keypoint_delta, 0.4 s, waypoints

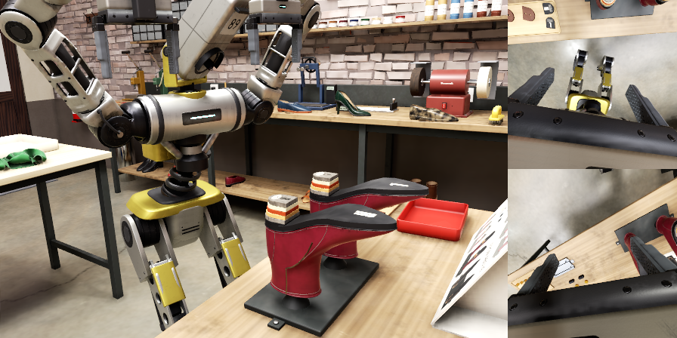R -192 20 745, 0 100 0, 79 0 61, 110. L 50 15 981, 0 100 0, -79 0 -61, 110. Base. Camera 462, -1 26 96, 100 4 0

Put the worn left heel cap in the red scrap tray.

R500500501 L500500501 B584500501
